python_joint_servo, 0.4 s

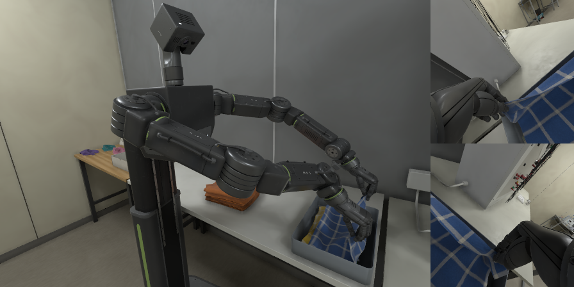R joints 67 -2 -94 57 29 -64 88, 621 63 111, 7 4 -100, 98 -17 7, 0, tips 13 29 105, 18 40 105, 4 41 107, -10 38 102, -23 40 91. L joints 82 41 -117 63 81 -19 25, 668 293 125, 6 -2 -100, -98 20 -6, 0, tips 14 -41 104, 20 -46 107, 3 -37 105, -11 -39 102, -23 -40 92. Torso joints 811. Base. Camera 519 -577 547, -47 85 -25, 88 47 -6
right.servo_j([1.162, -0.027, -1.643, 0.990, 0.509, -1.114, 1.540])
right.gripper.move(0.000)
right.move_thumb(0.013, 0.029, 0.105)
right.move_index(0.018, 0.040, 0.105)
right.move_middle(0.004, 0.041, 0.107)
right.move_ring(-0.010, 0.038, 0.102)
right.move_little(-0.023, 0.040, 0.091)
left.servo_j([1.436, 0.707, -2.045, 1.099, 1.422, -0.336, 0.432])
left.gripper.move(0.000)
left.move_thumb(0.014, -0.041, 0.104)
left.move_index(0.020, -0.046, 0.107)
left.move_middle(0.003, -0.037, 0.105)
left.move_ring(-0.011, -0.039, 0.102)
left.move_little(-0.023, -0.040, 0.092)
torso.move(0.811)
base.move(0.000, 0.000, 0.000)

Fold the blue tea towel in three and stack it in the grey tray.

right.servo_j([1.112, 0.005, -1.639, 1.134, 0.543, -1.209, 1.581])
right.move_thumb(0.016, 0.059, 0.090)
right.move_index(0.015, 0.025, 0.097)
right.move_middle(0.004, 0.029, 0.100)
right.move_little(-0.023, 0.041, 0.092)
left.servo_j([1.448, 0.820, -2.110, 1.301, 1.233, -0.379, 0.625])
left.move_thumb(0.017, -0.070, 0.088)
left.move_index(0.015, -0.025, 0.097)
left.move_middle(0.004, -0.029, 0.100)
left.move_little(-0.023, -0.040, 0.091)
